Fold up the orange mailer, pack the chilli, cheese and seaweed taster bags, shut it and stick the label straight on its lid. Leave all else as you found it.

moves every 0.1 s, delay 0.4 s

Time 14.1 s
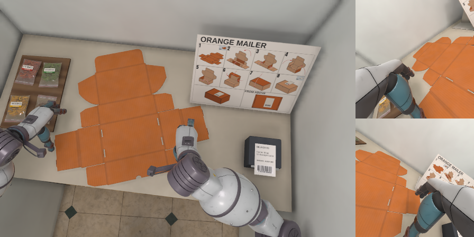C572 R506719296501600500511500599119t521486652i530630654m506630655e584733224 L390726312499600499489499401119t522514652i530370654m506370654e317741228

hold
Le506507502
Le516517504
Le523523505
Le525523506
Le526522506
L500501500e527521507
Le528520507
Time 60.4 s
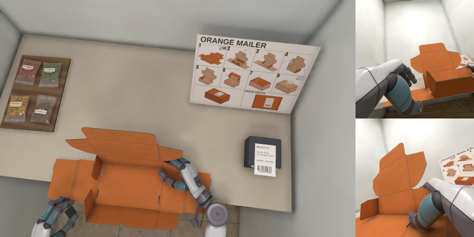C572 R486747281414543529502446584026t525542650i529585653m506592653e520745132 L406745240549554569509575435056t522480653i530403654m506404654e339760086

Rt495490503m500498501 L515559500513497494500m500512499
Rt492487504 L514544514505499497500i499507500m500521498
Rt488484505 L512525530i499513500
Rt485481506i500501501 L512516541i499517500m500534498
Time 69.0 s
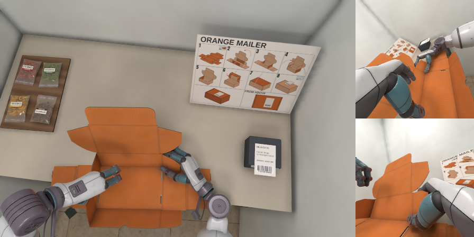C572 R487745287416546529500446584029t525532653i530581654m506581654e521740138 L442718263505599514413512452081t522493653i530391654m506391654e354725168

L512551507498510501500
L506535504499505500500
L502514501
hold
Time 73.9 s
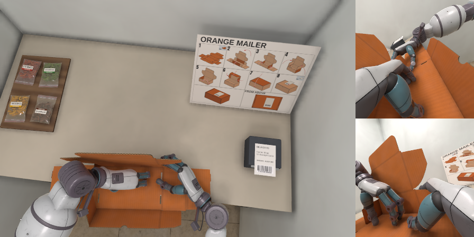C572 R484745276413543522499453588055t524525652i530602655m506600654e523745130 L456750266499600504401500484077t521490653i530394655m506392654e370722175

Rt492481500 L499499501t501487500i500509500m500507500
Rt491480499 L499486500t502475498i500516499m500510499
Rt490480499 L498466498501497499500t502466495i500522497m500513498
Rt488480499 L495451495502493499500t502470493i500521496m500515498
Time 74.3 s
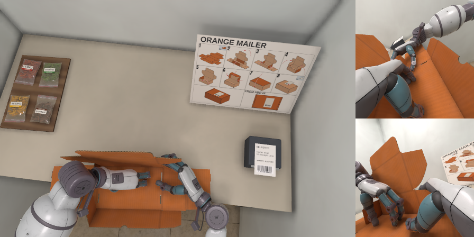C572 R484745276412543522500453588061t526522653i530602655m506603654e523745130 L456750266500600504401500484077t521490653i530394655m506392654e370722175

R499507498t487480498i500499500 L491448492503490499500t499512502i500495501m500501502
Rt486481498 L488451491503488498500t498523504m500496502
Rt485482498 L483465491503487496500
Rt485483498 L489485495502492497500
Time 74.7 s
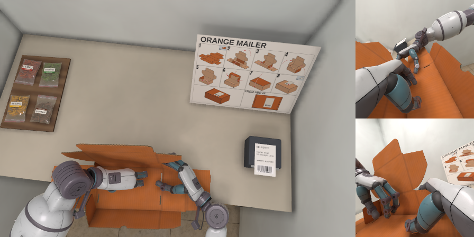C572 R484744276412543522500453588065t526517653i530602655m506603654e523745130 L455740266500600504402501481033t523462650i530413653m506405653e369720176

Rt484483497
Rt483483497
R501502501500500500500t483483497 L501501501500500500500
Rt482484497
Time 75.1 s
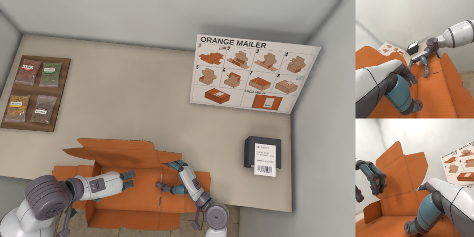C572 R484744276412542522500453589068t526514654i530602655m506603654e523745130 L449721262503599510407506464054t521479653i530405655m506404654e362720174

Rt483487497
Rt484491497
Rt485493497
Rt485495497 L500501500500499500500
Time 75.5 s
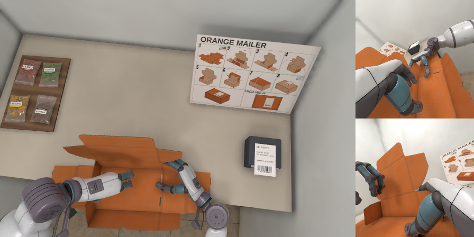C572 R484743277412542522501455589073t523509653i530602655m506603654e524745130 L449721262503599510407507464056t521480653i530404655m506404654e360721173

R500513498503499497500t485496497i501501500 L493495497501494499500
R500518497504499496500t486499497 L485490494502489497500
R500517497503499496500t484500497 L476489490503484495500
Rt483500497 L470492489505480493500
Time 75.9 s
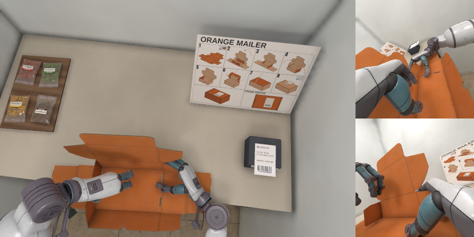C572 R484743277412541522501455589073t522509653i529601655m506603654e524745130 L449721262503599510407507464056t521480653i530404655m506404654e360721173

R500514501t482498497i500497500 L468493489506478492500
L468495489506478493500
R500513502t480497498i499496501 L469497487506479493500
Rt480498498 L470499486507480491500
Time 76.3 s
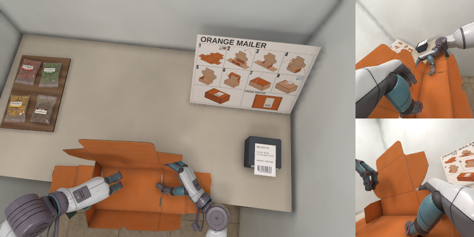C572 R484744275412543522500453588068t525515651i531604654m506603654e523745129 L442716258506599516416514447056t521480653i530404655m506404654e355725169

Rt479499498 L470504485508481490500
Rt478499498 L471509484508481489500
Rt478500498i500497500 L474515482510483487500e501537437
Rt477500498 L477521481511486486500e504537427
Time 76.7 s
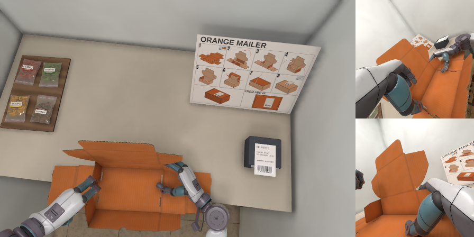C572 R484744275413543522499454589067t526515651i530603655m506603654e524745129 L428713252512595528440529425056t521480653i530404655m506404654e345735154

L480527480512489485500e500530422
Rt477498498i500498499 L483529480513490485500e505526419
Rt477496498 L485534480513491485500e519525414
L488539480514492484500e533521411
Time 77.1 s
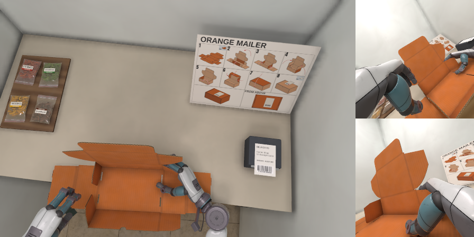C572 R484745275412543522499454589065t525517651i530602655m506603654e524745129 L416716244520587545469550419056t521480653i530404655m506404654e342749131

Rt477495498 L492546482515493484500e542515415
Rt476494498i500499500 L496553485516493485500
L502557491516494487500
Rt476493498 L509560497516496490500
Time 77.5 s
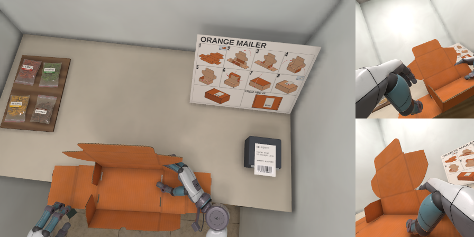C572 R484744275412543521499454589062t524519651i530601654m506603654e524745129 L409727235531570564494569428056t521480653i530404655m506404654e345761096

Rt475492498 L514560502515497492500
Rt475491498 L516560503513498493500
Rt474490497i501499500 L517558504513498493500
L516556505513498493500
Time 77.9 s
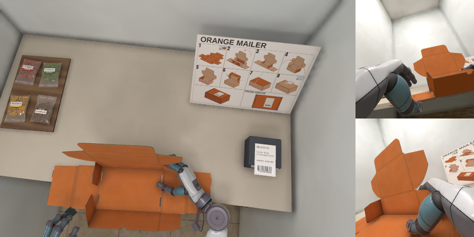C572 R484744275412543521499454589062t523519652i529602654m506603654e524745129 L408747229537545581516583447056t521480653i530404655m506404654e364766065

Rt474489496 L511538504508499496500
Rt473488496i501500500 L505515503
Rt473488496
Rt472487496i500500501 L500502502499500500500
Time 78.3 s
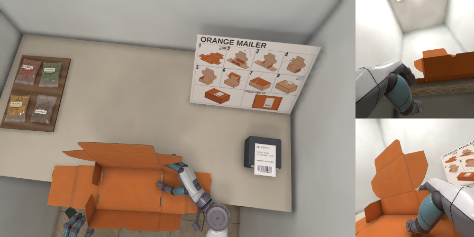C572 R484744275412543521499454589063t523519653i530602654m506603654e524745129 L415770229538522590527590467056t521480653i530404655m506404654e377767064

hold
Rt472486495
R498513502t472485495 L500501514
R498511502t472485495 L500501528500501500500
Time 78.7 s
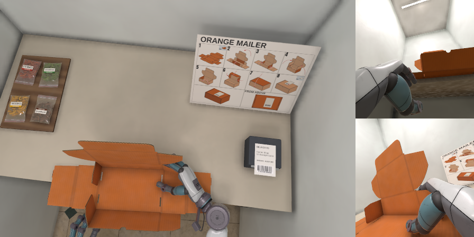C572 R484744275412543521499454589064t523518653i530602654m506603654e524745129 L417776230538516591529591472056t521480653i530404655m506404654e381768068

L500500536499502500500
Ri500498499 L500500536499502500500
R499513501t475487495 L492494526
L483487513
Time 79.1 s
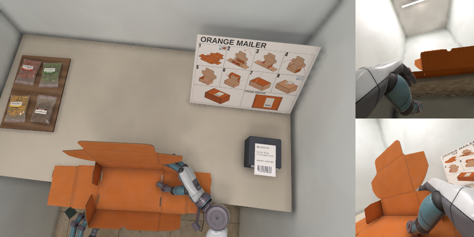C572 R484743275412543522500454589066t521517653i530603655m506603654e524745130 L417776233538516591529591472056t521480653i530404655m506404654e381768070

Ri501500500 L480483505499499500500
Rt476488495 L481480503498498499500
Rt477488495 L488477503497496498500
L495473502496493497500
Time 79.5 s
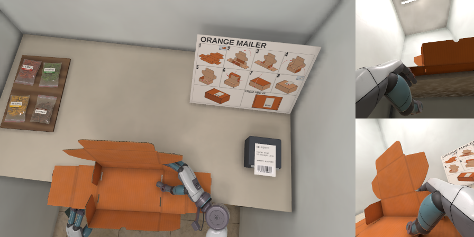C572 R484743276412543521500454589066t520515653i529601654m506603654e524745130 L414774246540516590529591471056t521480653i530404655m506404654e378768083

Rt478489495 L504472500493492496500i500499500
Rt479491496 L510472499489493495500e543499484
Rt477492495i501500500 L512476497487497493500e539498486
Rt477493495 L512481496487501490500i500498500e535496489
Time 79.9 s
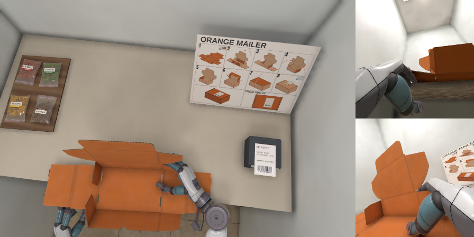C572 R484743276412543522500454589067t520515652i530602654m506603654e524745129 L407765246537518591532590469055t521480653i530405655m506404654e376768081

R500512501504499497500 L510486495487504488500
R500512501505499497500t479493496 L509488495487507487500
R501512501505500497500t479494496 L508491495487508486500i501498500e498501498
R501511501506500497500t481493497 L509491495488508485500e490502501
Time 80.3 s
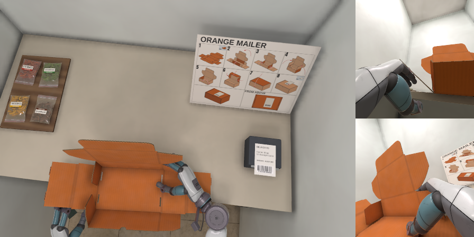C572 R484743275412542522500454589067t521515652i530603654m506603654e524745129 L411753245533530589543580457056t521480653i530405655m506404654e393768075

R500510501506500497500t485492498 L511489498492504488500e502500501
R500510502506500497500t483492497 L514485501497499492500e521497501
Rt487492498 L516482507500500498500i501500500e506500510
L516481514502504504500e473504522
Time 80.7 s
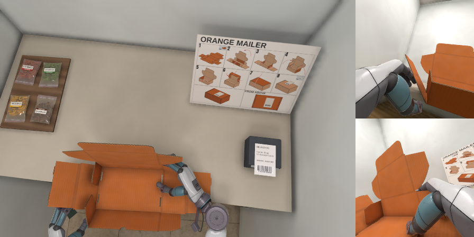C572 R484743275412542523500451587067t522516652i530603654m506603654e523746129 L415748242549538579552560439057t521480653i530403655m506404654e398767073

Rt490492499i501499501 L509487513502505505500
Rt488492499 L502496507t503498500i500501499
R499509500503499498500t493493499 Lt503497500
Rt491493499 Lt503497500i500501500
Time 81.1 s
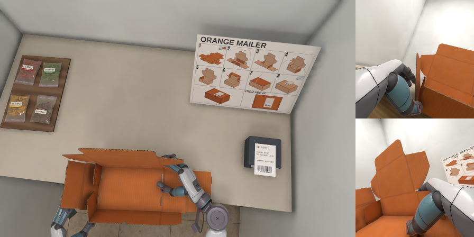C572 R484743275412541525500448586065t524517651i530603654m506603654e522746129 L421741242554537575555552435058t519481653i530403655m506404654e400767074

Rt492494499 Lt503496500
L500501501
Ri500497499 L504495501503500508500t503496500i500502500e493501503
L508488502507499518500e482501508
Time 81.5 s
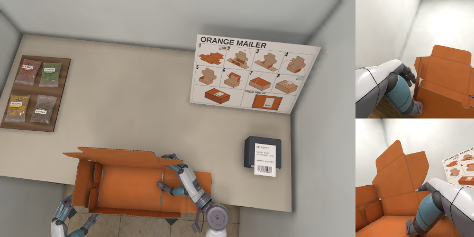C572 R484744276413542525499447585065t524517650i530604655m506603654e522746129 L423738245556537574551555434058t520482653i530403654m506404654e392768080

Rt491495500 L510483502509499524500i500502500e477501512
Ri500498500 L511482502509500525500e480500513
L511486502507501525500e477499515
Rt490495500 L512490503504502525500t501496500e469498520
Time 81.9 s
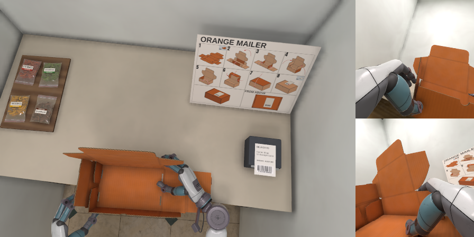C572 R484744276413542525499447585065t525518650i530603655m506603654e522746129 L424737245552540575546561436057t521481653i530404654m506404654e391768080

L512495503501503525500e461496526
L512497503498503525500t501495500e456493532
L512499504495504525500t501494500e453489538
Ri501497501 L511501505493507523500e454486544
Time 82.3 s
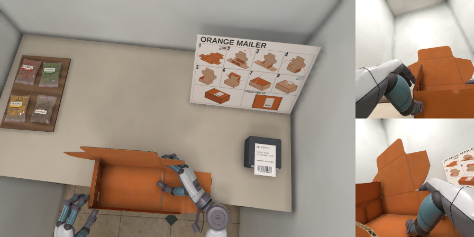C572 R484744276413541525499447585064t525518650i529602654m506603654e521746129 L427730245535548580519580444057t523482653i529404654m506404654e381768086

L508503506489510519500t500495500
L506505507484513514500
Rt490495501 L505506508480515511500i501501500
R498508500i501497500 L504509508478515510500t500498499
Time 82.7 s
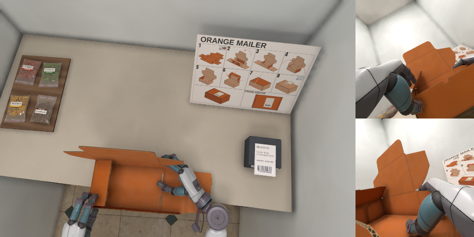C572 R484744276413542525499447585064t524519650i529603654m506603654e521746129 L431729246519561577487579440056t523480654i529404654m506404654e365765098

Rt490494501 L503511508478515508500t499499499
Rt490492500 L501513507477515506500t499501500
L501510503475513506500
Rt489490500 L502505498475510507500t499502500i500499500m500501500
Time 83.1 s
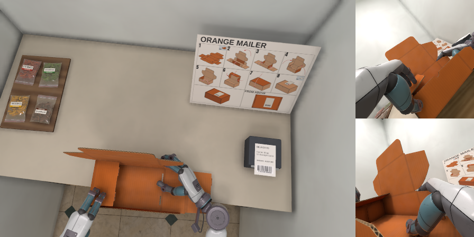C572 R484744276413542525499447585063t524519651i530602655m506603654e521746129 L433732247516581557460558429053t522477654i530404654m506404654e343754122

Rt489489500i500497499 L502502495478510508500t499502500
L500502496481513508500t500502500i499499500m500503500
Rt488488500 L495502500489518505500
Rt488487500 L491503505496523502500m500504500
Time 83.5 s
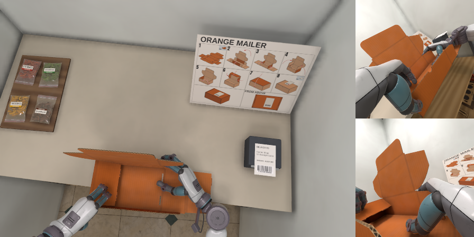C572 R484744276413542525499447585063t524519652i530602655m506603654e522746129 L434736247514596524441528424054t522478653i530405654m506402654e332737143

Rt487486500 L490504510500525501500
Rt487485500i500498500 L491504515501526500500m500504500
Rt487484499 L492505519501526500500
Rt487483499 L493504522501525500500
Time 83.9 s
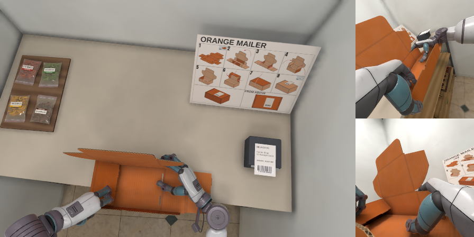C572 R484744276413542525499447585062t524519652i530601654m506603654e522746129 L432737245507600502423507436056t521480653i530404654m506402655e332727156

Rt486482499i501499500 L496503517500517500500
Rt486482499 L498502508500507500500
Rt486481498
Rt485481498i500500501
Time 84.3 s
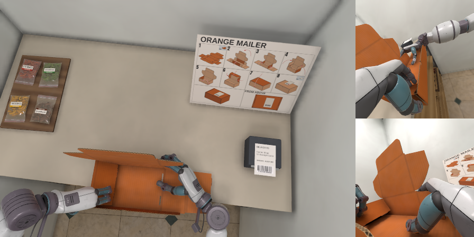C572 R484744276413542525499447585063t524519653i530601654m506603654e522746129 L429738251507600502405507471055t522480653i529404654m506405655e332720162

Rt485480498 L500502502t500499500i500501500
Rt485480498 L500503507502502501500t500496500i500504500m500501499
Rt485479497 L500505514505505502500t500495500i500505500
Rt485479497 L501507518506507503500i500505500m500501500
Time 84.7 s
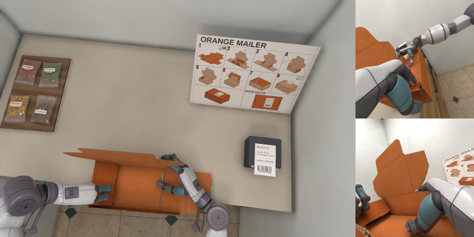C572 R484743276413542525499447585063t524518653i530601654m506603654e522746129 L428738254507600501402507482055t522480653i529404654m506404655e335718166

L501507518506507503500t500496500i500505500m499500500
Ri501500499 L501507518507507503500t500496500i500499500
Ri501501499 L500507518508507503500i500499500m500499500
L500507518508506503500t500496500
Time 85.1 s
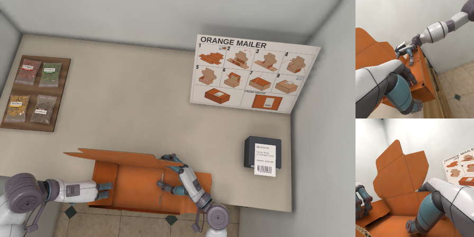C572 R484743276413541525499447585064t523517653i529602655m506603654e522746130 L428739257506600506401506487050t522476653i529408654m506404654e336717167

Rt485481497 L500509518508506502500t500496500
Ri501501500 L500510517509504501500i500501500
Rt485481496 L499512515510502501500t499497500
L499513514510500500500t499497500
